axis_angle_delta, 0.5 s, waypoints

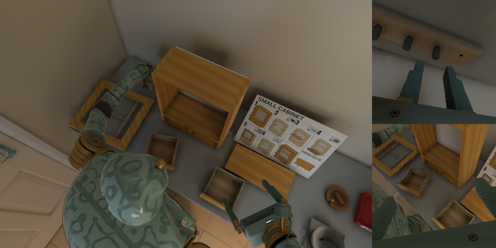R 277 -223 551, 37 73 -58, 91 -42 5, 110. L 594 547 69, 50 21 -84, -40 92 0, 28. Base. Camera 110 -162 1181, 31 28 -91, 67 -74 -1

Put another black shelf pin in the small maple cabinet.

right position: 0.0 0.0 0.0
left position: 1.1 0.5 -3.2; rotation: -0.04 0.06 1.00 0.5
base: 0.0 0.0 0.0
